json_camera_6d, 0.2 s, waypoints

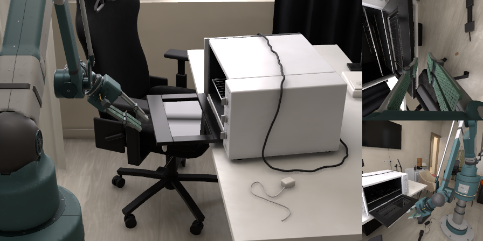R -156 -2 2259, 71 56 42, -69 68 26, 30. Camera 1854, -1 -88 -48
{"arm": {"position": [-0.156, -0.002, 2.259], "rotation": [0.141, 0.474, -0.869, -0.689, 0.677, 0.258], "gripper": 0.030}}

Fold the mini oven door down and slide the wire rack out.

{"arm": {"position": [-0.154, -0.044, 2.236], "rotation": [0.141, 0.474, -0.869, -0.661, 0.699, 0.274], "gripper": 0.030}}
